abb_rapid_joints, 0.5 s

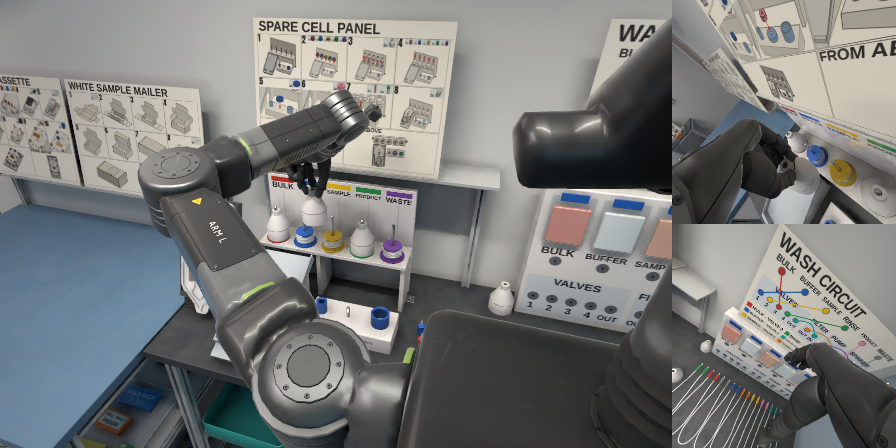R joints 110 45 -58 98 -100 110 -132, 449 -227 1344, 0 0 -100, 100 0 0, 96, tips 15 -12 123, 21 106 124, 4 106 125, -13 107 122, -28 104 102. L joints 108 56 -101 87 59 -93 91, 548 444 1138, 7 3 -100, -45 -89 -6, 11, tips 15 -31 124, 24 -55 126, 6 -60 125, -10 -43 56, -22 -42 51. Torso joints 363. Base. Camera -209 125 1567, 80 28 -53, 32 -95 -2
T_ROB_R: MoveAbsJ [109.6,44.5,-58.3,97.5,-100.4,110.3,-132.2], vmax, fine, tool0;
T_ROB_R: g_MoveTo 96.0;
T_ROB_R: Set_thumb [15.0,-11.9,123.1];
T_ROB_R: Set_index [21.1,105.6,124.2];
T_ROB_R: Set_middle [4.0,106.2,125.3];
T_ROB_R: Set_ring [-12.5,106.7,121.6];
T_ROB_R: Set_little [-28.2,104.3,102.2];
T_ROB_L: MoveAbsJ [107.8,56.1,-100.8,86.7,58.8,-93.4,91.4], vmax, fine, tool0;
T_ROB_L: g_MoveTo 10.6;
T_ROB_L: Set_thumb [14.9,-31.5,124.4];
T_ROB_L: Set_index [24.4,-54.6,125.8];
T_ROB_L: Set_middle [5.9,-59.5,125.0];
T_ROB_L: Set_ring [-9.7,-43.1,55.8];
T_ROB_L: Set_little [-21.9,-41.8,51.2];
Set_torso [362.8];
Set_base [0.0,0.0,0.0];

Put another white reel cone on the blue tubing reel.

T_ROB_R: MoveAbsJ [109.6,44.6,-58.2,97.7,-100.3,110.4,-132.1], vmax, fine, tool0;
T_ROB_L: MoveAbsJ [105.2,51.1,-101.7,68.7,58.2,-84.2,82.6], vmax, fine, tool0;
T_ROB_L: g_MoveTo 0.0;
T_ROB_L: Set_thumb [16.6,-43.1,121.0];
T_ROB_L: Set_index [22.9,-49.0,123.8];
T_ROB_L: Set_middle [5.8,-53.8,122.3];
T_ROB_L: Set_ring [-9.8,-42.5,56.0];
T_ROB_L: Set_little [-21.5,-41.4,51.6];
Set_base [0.0,0.2,0.0];
